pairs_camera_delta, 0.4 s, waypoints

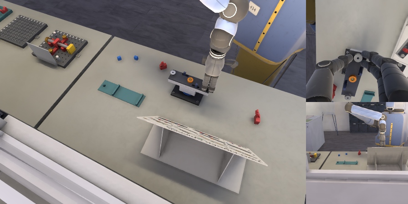R 250 -84 945, 5 53 85, -31 82 -49, 22, tips 0 -23 177, 15 22 178, -15 22 178. Base. Camera 1746, -6 -52 -85

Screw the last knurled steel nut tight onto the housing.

position x=+0 y=-2 z=-5 rotation rx=-0.4 ry=-2.7 rz=-4.6 grip=+3 thumb thumb_x=+0 thumb_y=-2 thumb_z=+0 index index_x=+0 index_y=+2 index_z=+0 middle middle_x=+0 middle_y=+2 middle_z=+0 | base forward=+0 left=+0 turn_left=+0.0
